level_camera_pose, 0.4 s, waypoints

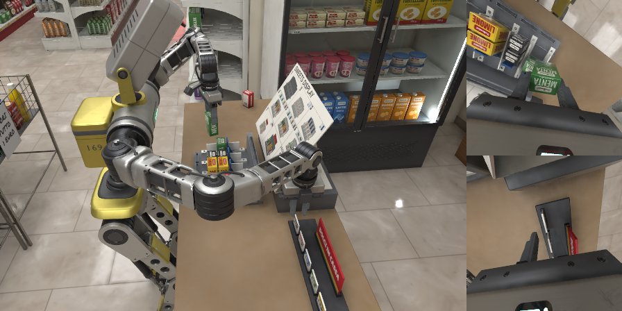R 188 746 699, 0 100 0, 100 0 9, 24. L -87 654 1090, 0 100 1, -38 -1 92, 49. Base. Camera 844, -1 61 79, 100 1 0
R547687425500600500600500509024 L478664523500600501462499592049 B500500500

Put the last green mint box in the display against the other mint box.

L475677516500600501491499600043
